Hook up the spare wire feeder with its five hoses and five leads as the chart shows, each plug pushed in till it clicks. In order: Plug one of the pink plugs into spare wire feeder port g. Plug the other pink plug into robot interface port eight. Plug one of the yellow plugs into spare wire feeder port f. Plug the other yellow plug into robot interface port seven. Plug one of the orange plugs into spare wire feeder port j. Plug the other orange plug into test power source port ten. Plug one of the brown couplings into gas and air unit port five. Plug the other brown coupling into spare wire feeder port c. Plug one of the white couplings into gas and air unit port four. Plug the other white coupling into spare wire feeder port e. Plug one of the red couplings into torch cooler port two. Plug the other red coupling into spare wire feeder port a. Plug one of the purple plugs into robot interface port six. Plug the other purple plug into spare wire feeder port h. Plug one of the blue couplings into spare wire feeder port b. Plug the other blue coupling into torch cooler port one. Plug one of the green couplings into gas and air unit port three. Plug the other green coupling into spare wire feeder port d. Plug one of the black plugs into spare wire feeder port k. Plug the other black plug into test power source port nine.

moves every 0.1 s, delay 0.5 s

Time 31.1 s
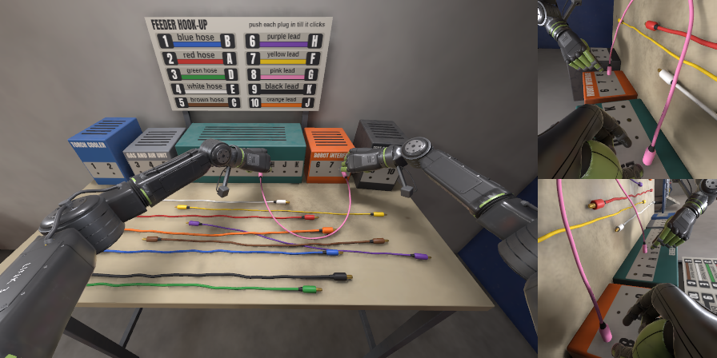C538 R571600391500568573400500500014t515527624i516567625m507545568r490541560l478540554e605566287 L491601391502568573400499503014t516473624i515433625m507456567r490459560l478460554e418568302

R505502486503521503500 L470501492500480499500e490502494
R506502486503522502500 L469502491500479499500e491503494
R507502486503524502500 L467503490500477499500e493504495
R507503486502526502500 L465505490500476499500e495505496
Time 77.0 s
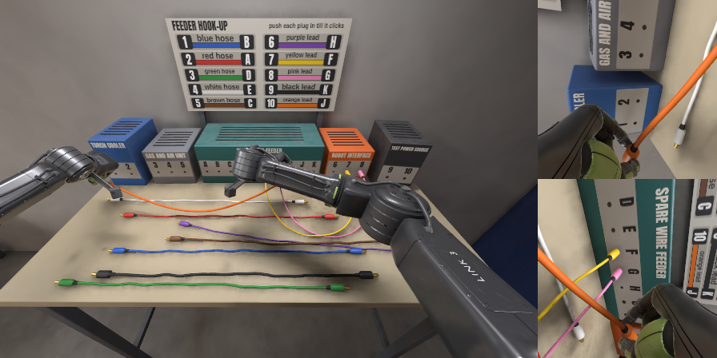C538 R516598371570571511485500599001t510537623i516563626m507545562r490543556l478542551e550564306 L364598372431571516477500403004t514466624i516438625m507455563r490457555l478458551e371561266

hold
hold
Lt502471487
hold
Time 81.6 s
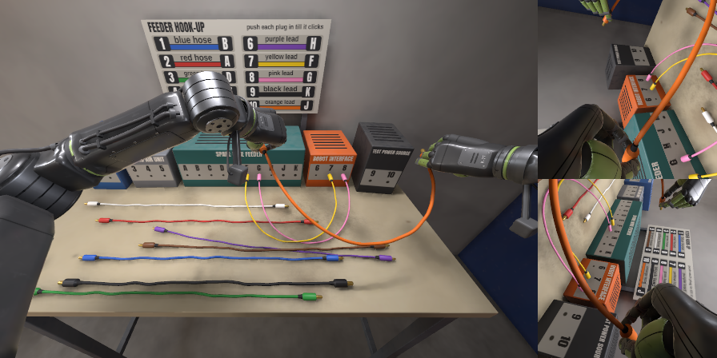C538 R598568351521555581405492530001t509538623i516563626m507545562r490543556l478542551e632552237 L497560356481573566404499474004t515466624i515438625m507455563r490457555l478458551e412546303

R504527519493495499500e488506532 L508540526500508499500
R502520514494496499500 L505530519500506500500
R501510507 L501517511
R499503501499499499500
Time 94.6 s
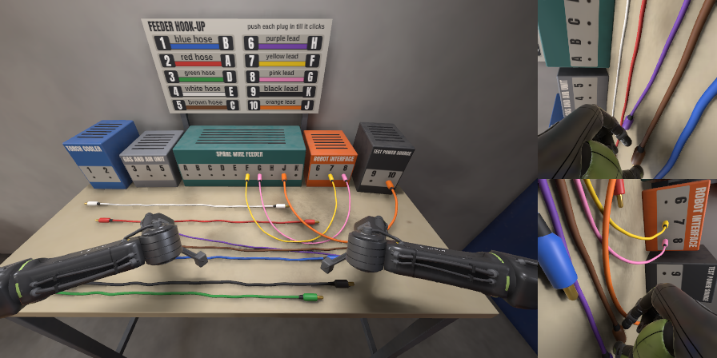C538 R577622329571571503496500600009t515529624i515563626m507543575r490540566l479539560e613575276 L415622331430571501498499400016t516475624i515432625m507456574r490460566l478461559e381578271

Lt502484497i502516496m500500497
Rt502505500i501495500 Lt502485496i502515496m500500497r500500497l500500497
Rt501505500 L500500498t503480492i504521491m500500497r500500497l500500498
R501500499i501494500 Lm500500497l500500498
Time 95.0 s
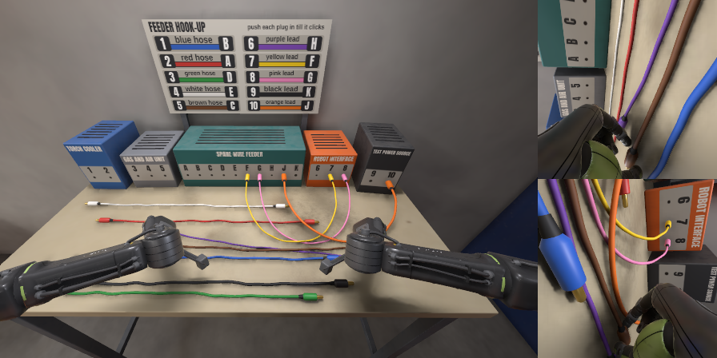C538 R577623330571571503496499600009t514530624i515564625m506543575r490540566l479539560e613576276 L415624331430571501499500400015t514474624i515431625m507456574r490460566l478461559e381579271

R501500498t501505500i501493500 L500499497t503479492i504523491m500500497r500500497l501499498
Rt501505499i501492498m500500499r500500499 Lm500500497l501499498
Rt502517495i503480493m500500497r500500498l500500498 L500500498t503479492i503524490m500500497r500499497l500499498
R501499498t504528488i506470486r500500497l501500497 L500499499t503485495i503517494m500500497l500500498
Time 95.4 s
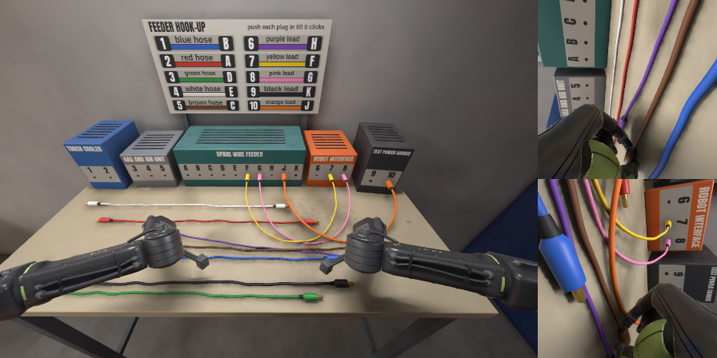C538 R577623330571570503496499600008t514530624i515563626m506543575r490540566l479539560e613576276 L415624331430571501498500400003t514466623i516439624m507456571r490460563l479460556e381580271

R501494498t504531487i506468485m500500497r500500497 L500494499t503483494i502518493r500499498l500499498
R500486499i506469485m500500497r500500497l501501497 L501487498t504480492i502521491m500499498e499492503
R497473500t503523492i505476490m500500497r500500497 L503472499t503481493i503519492r499499499l500499499
R494463499t502515495i502484494m500500497r500500497l500500498 L506462499t502489497i501511496r499499499
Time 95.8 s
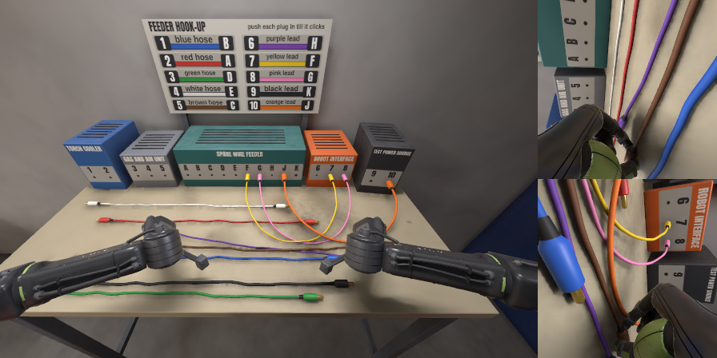C538 R577623330571571503496499600004t514533625i515561627m507543575r490540566l479539560e613576276 L415624331430571501498500400002t514465623i516440624m507456567r490460559l479460554e381579271

R493458498m500500497r500500497l500500498 L507457498t502492498i497508497
R493459498m500500497l500500498e495483511 L507458498r500499499
R494467499m500500497r500501497l500501498e496483510 L506466499
R496476499e496484508 L505476500t502488497i501509497
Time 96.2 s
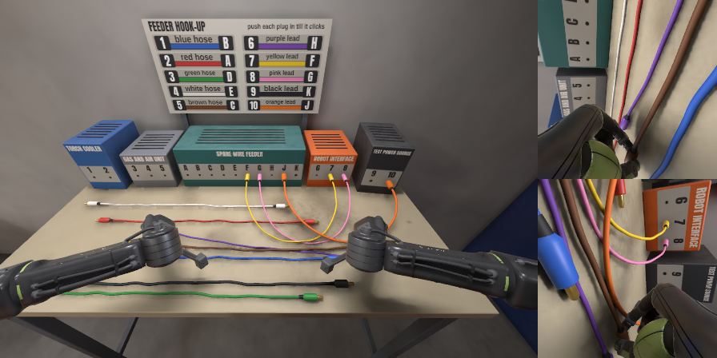C538 R577621329571571503496500600002t514534625i516559626m507544571r490540563l479540557e613575276 L415621331430571501498500400002t515466623i517441624m507456564r490459557l479459551e381578271

R498487499m500500497l500501498e497489505 L502486499
Rr499501499
L500499499
Rm500501499r500502499l500501499
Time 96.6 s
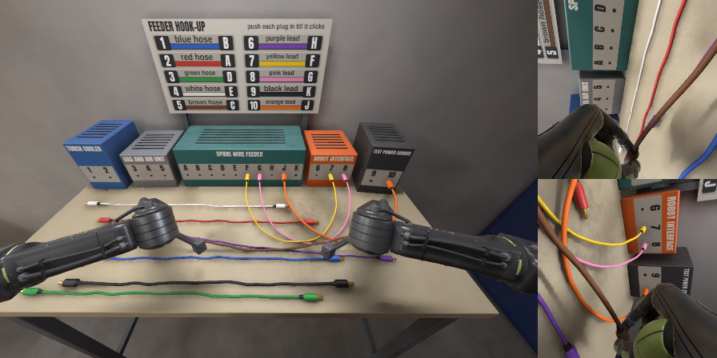C538 R574605329571571503496500600003t514533625i516559626m507544567r490540559l479540554e612569279 L418605331430571501498500400004t515467623i516441624m507455563r490458556l478458551e382573275

hold
hold
hold
hold
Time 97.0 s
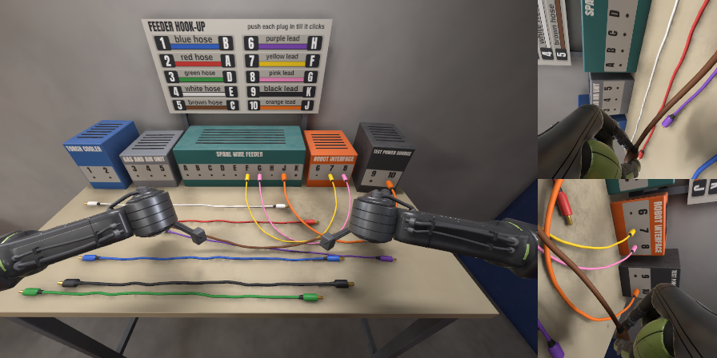C538 R573599329571571503496500600003t514533625i516559626m507544564r490541557l478541551e612565281 L419598330430571501498500400004t515466624i516440624m507455563r490457556l478458551e382571277

hold
hold
hold
R500498499
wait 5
B500501500
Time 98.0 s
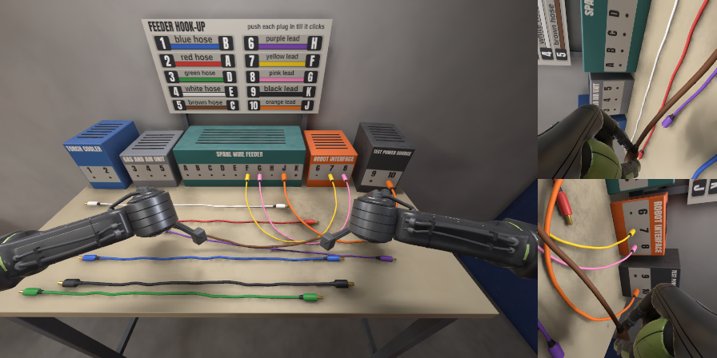C538 R573599329571571503496500600003t514533625i516559626m507545563r490543556l478542551e612565281 L419599331430571501498500400004t515466624i516440624m507455563r490457556l478458551e383571277

B501509500
R500499499 Lt501489497i502511497 B502521500
B503534500
B504545500
B505553500
B505557500
B505557500
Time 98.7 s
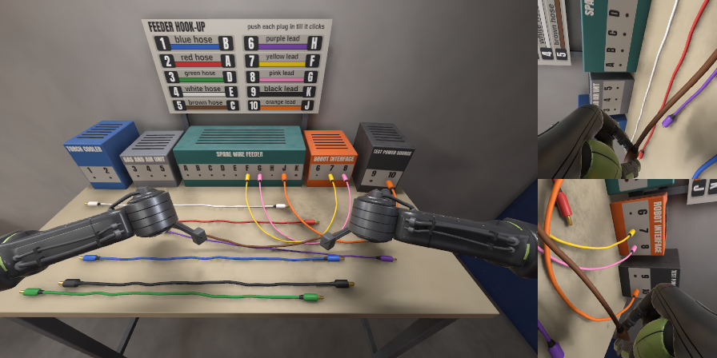C538 R572599329571571503496500600003t514533625i516559626m507545563r490543556l478542551e610565282 L419598331429571501498500400004t515466624i516440624m507455563r490457556l478458551e381571277

B505553500
B505547500
B504538500
B502526500
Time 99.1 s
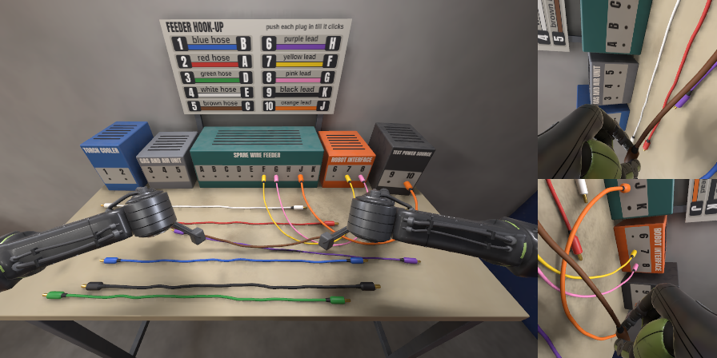C538 R572598329571571503496500600003t514533625i516559626m507545563r490543556l478542551e611565282 L418599331430571501498499400004t515466624i516440625m507455563r490457556l478458551e382571277

B501513500
hold
hold
hold
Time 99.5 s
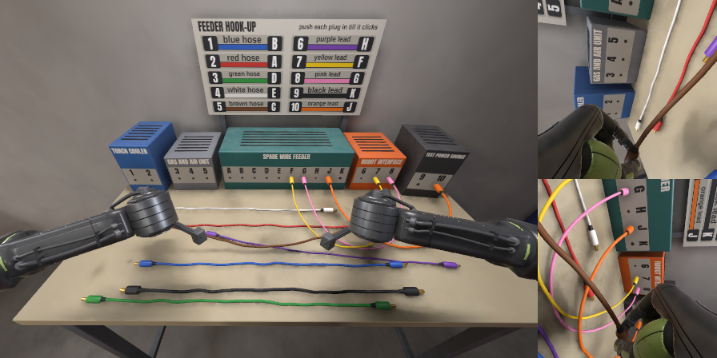C538 R573598329571570503496500600003t514533625i516559626m507545563r490543556l478542551e613565281 L419599331430571501498500400004t515466624i516440625m507455563r490457556l478458551e384571277

hold
hold
hold
hold
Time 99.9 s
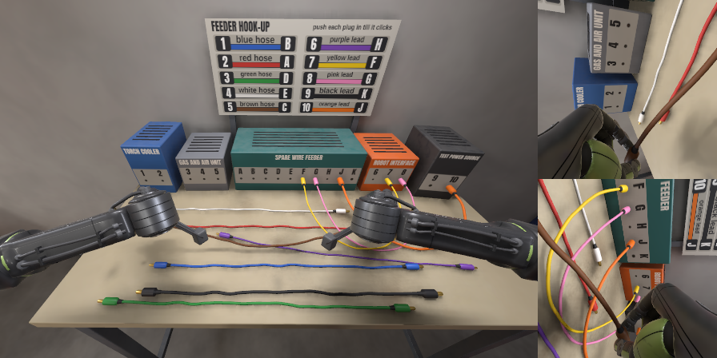C538 R574598329571570503496500600003t514533625i516559626m507545563r490543556l478542551e614565281 L420599331430571501498500400004t515466624i516440625m507455563r490457556l478458551e384571278

hold
hold
hold
hold
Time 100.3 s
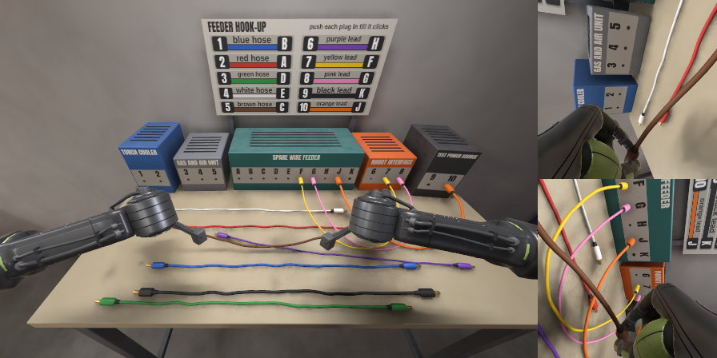C538 R573598329571571503496500600003t514533625i516559626m507545563r490543556l478542551e612565281 L419599331430571501498500400004t515466624i516440625m507455563r490457556l478458551e383571277

hold
R495486500501497500500 L502485500502503500500
R490471501502493500500 L505470500505507501500
R484457502503489500500 L507457501507511501500
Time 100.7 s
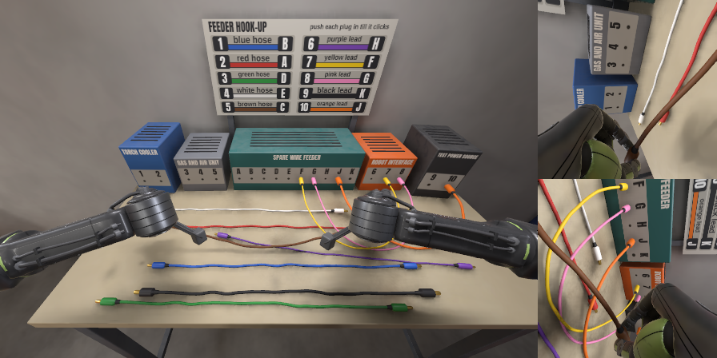C538 R573598329571571503496500600003t514533625i516559626m507545563r490543556l478542551e612565281 L419599331430571501498500400004t515466624i516440625m507455563r490457556l478458551e382571277

R480450503504487499500e496471508 L509450501508514501500
R474448504504484499500e495458507 L512449502508518502500e497490498
R469451504504482499500e493458506 L516453502508521503500e494479494
R461458503503479499500t502517495i503483494r499501500e489469508 L518460502507522504500t501487495i502514495
R455466503503477498500t503520493i504480492 L519467502506523505500t501484494i502517493
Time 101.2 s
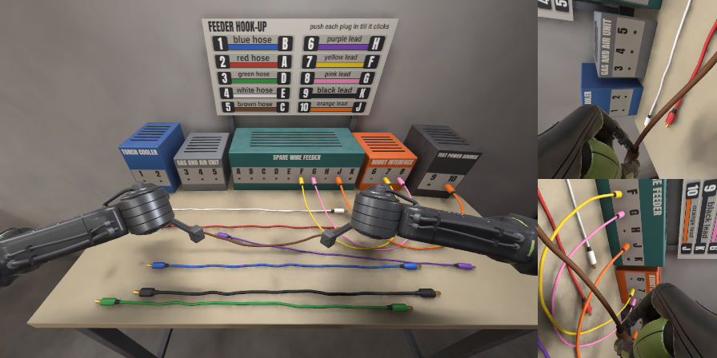C538 R571593330571570507491498600003t514533625i516559626m507545563r490543556l478542551e611563282 L420593331430571507493503400004t515466624i516440625m507455563r490457556l478458551e382569277

R450474504502476497500t503523492i504477491 L521474502505524505500t502481493i503519492
R447479504502475497500t503526490i504474489 L521477502505524505500t503478492i504521491
R446482503502474498500t504528488i502472486 L521481502504524506500t503476490i504523489
R447482503502474498500t506530487i503469484 L521483503504524506500t503475489i504525488
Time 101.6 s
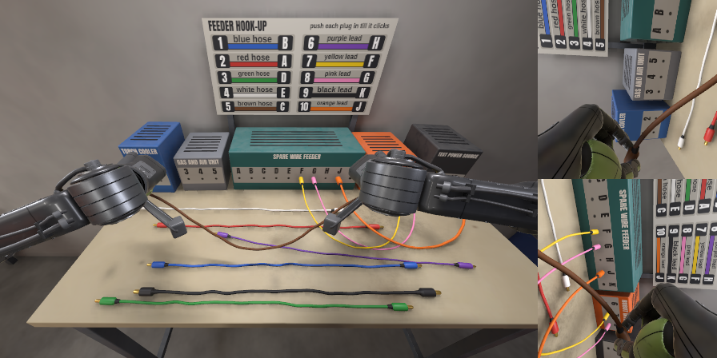C538 R560572333567569527469493595003t514533625i516559626m507545563r490543556l478542551e609547285 L426572334433567532468513406004t515466624i516440625m507455563r490457556l478458551e380561276

R447482504502475497500 L521486505503524506500t504475489
R448484505502475497500t508530487i505470485 L520491508502524505500t506476490
R451495512500475498500 L519499514500524505500
R458508520499476499500 L518508519498523505500t509477490i501525488
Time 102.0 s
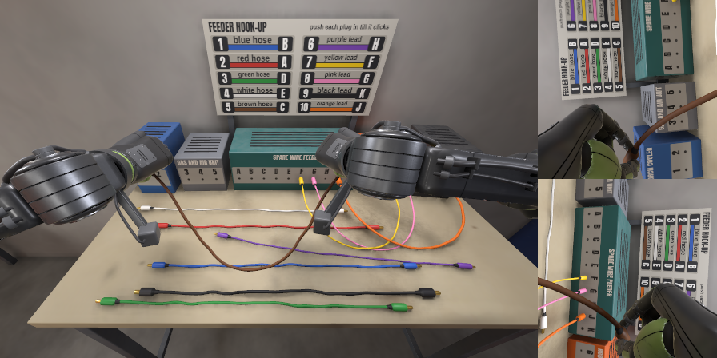C538 R538560336556565551438492578002t513534624i519558626m507545563r490543556l478542551e601541291 L435560336444558559437517424003t514466624i516441625m507455563r490457556l478458551e376557271

R472524528498481499500 L514522526495519503500
R485536532496486500500 L509534531493515502500
R493543533495489500500 L504541533492511502500t509475490i504524489
R497545533496491500500 L503542532491509501500
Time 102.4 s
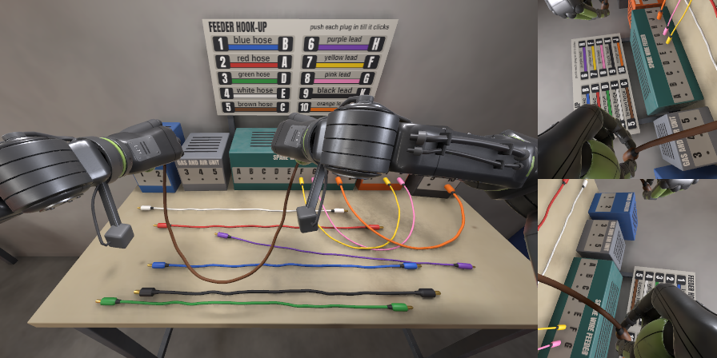C538 R515553339536561570413494549002t512534624i516558626m507545563r490543556l478542551e592538297 L444554339464551578414513451001t511464623i520441625m507455563r490457556l478458551e374556267

R498545532496492500500 L502541531491508501500
R498545532495492500500 L503540530491508501500
R497545532495492500500 L503541530491508501500e516508521
R497543531496492499500 L503539530492508501500e518510521
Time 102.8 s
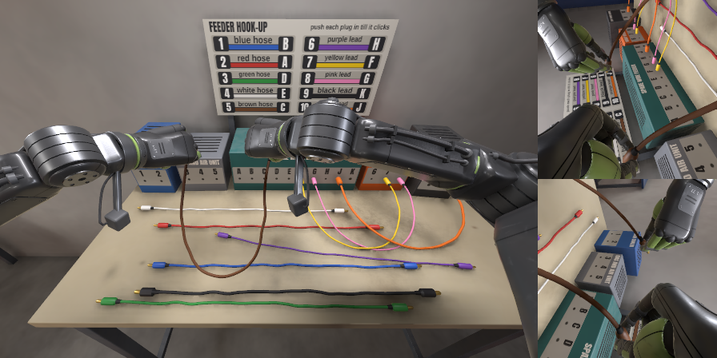C538 R500561350516564575403497523003t514534625i516558626m507545563r490543556l478542551e588546300 L451563350484555582403506477002t513466623i516441624m507455563r490457556l478458551e375559268

R498535525497494499500 L502531525494506501500
R499525518498495500500 L502522516495504501500t502474489
R500513508 L502511507
R501503501t505528489i505474488 L501502501500501501500t501481493i503517493
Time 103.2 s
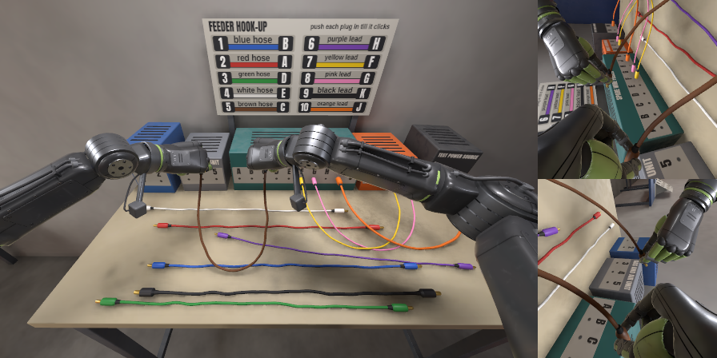C538 R497580364507569572401499510003t514534625i516558626m507545563r490543556l478542551e586557301 L452581364493565575401502489003t517466624i516441624m507455563r490457556l478458551e380564274

Rt504520493i503482493m500500499r500500499 L501498498t501490497i502509497
R502499498t504516495i502485495 L501498498500500500500
L501498499
Li501510497
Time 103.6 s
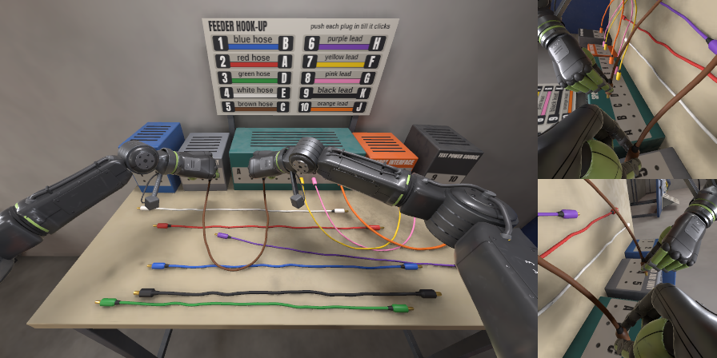C538 R496596375501573569400500501003t514534625i516558626m507545563r490543556l478542551e581563302 L452596374499573568400501497003t517466624i516441624m507455563r490457556l478458551e386568281

Ri503484494
R502499499
hold
hold
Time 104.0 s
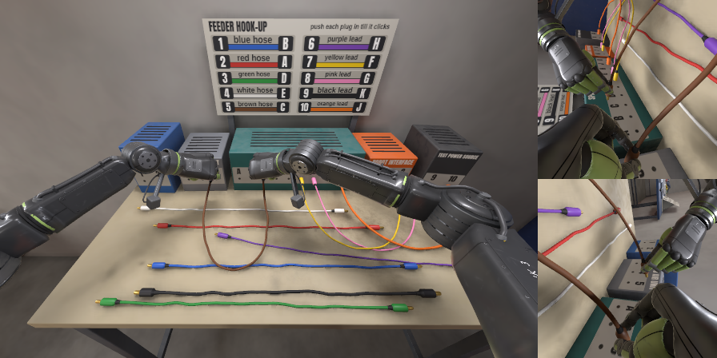C538 R495597376500573569400500500003t515533625i516559626m507545562r490543556l478542550e581563302 L452597375499573568400500498004t516467624i516441625m507455563r490457556l478458551e387568283

hold
R501510500498500500500 L500510502497500500500
R502521503497499500500 L498521504494501500500t500489497
R502525505 L498525506494501500500
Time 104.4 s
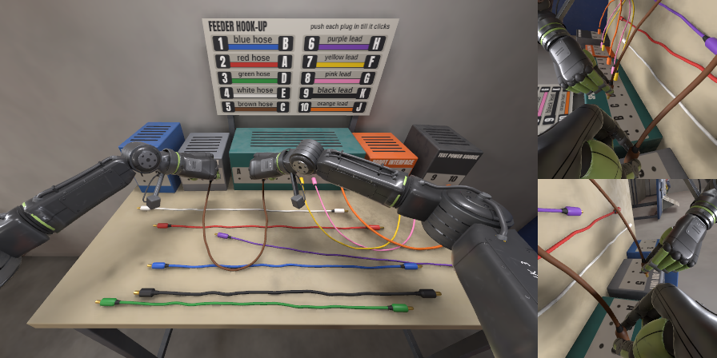C538 R496597376500573569400500500003t516533625i516559626m507545562r490543556l478542550e581563302 L452597375499573568400500498004t516467624i516440625m507455563r490457556l478458551e387568282

R501521506499499500500 L499521506495501500500
R501516506t501516495m500500501 L500516507497500500500
R501511507 L500512507
R501505505 L500506505
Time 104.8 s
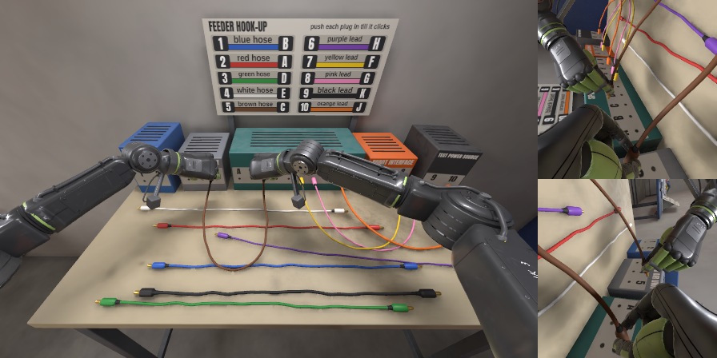C538 R496599376500573568400500500003t516533625i516559626m507545562r490543555l478542550e580564302 L452599375499574567400500498004t516467624i516440625m507455563r490457556l478458551e388569283

hold
hold
hold
hold
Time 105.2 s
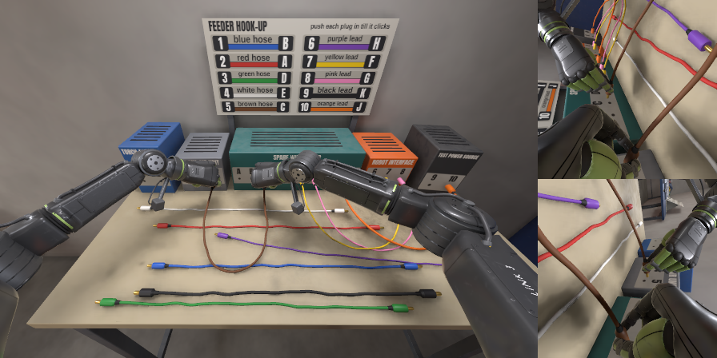C538 R496608379499575566400500499003t516533625i516559626m507545562r490543555l478542550e578568302 L451609378500579561400500499004t515466624i516440625m507455563r490457556l478458551e391572285

hold
L501498499
L502498498
L502498498
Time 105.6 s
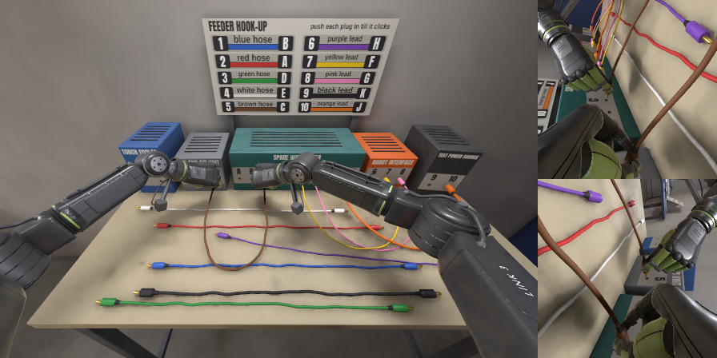C538 R496610380499575566400500499003t516533625i516559626m507545563r490543555l478542550e577569302 L451611380500579561400500499004t515466624i516440625m507455563r490457556l478458551e393573286

hold
hold
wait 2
R499499500501501500500 L501499501
R498499502 L501499502501499500500
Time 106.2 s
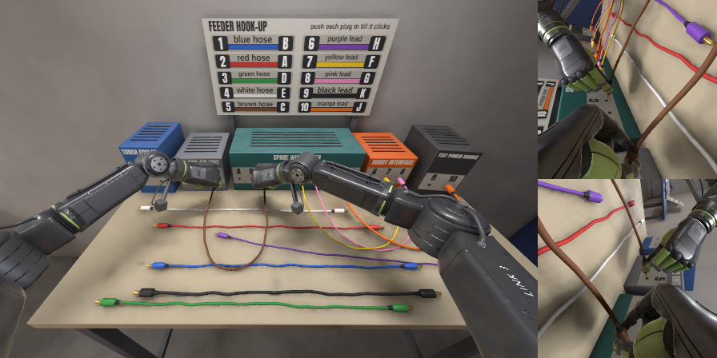C538 R496610380499575566400500499003t516533625i516559626m507545563r490543555l478542550e577569302 L451610379500579561400500499004t515466624i516440625m507455563r490457556l478458551e393573286

R499499503501501501500 L501499504
R501498504 L500499504501499500500
R502499505 L501498505
R501499504 L501498504
R500499502 L501498502t500490497i502511496
Rt500518494i502483493 Lt500488496i502512495
